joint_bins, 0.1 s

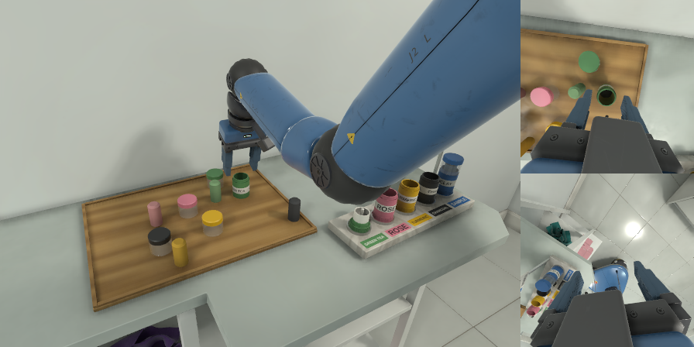R joints 0 38 77 0 -115 10, 637 -213 205, 0 0 -100, -17 -99 0, 94. L joints 29 28 73 1 -86 -2, 585 492 87, 22 11 -97, 46 -89 0, 55. Torso joints 764. Base. Camera -103 397 475, 86 6 -51, 8 -100 1

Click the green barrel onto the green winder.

128 128 128 128 128 128 255 128 128 126 128 130 128 148 128 128 128 128
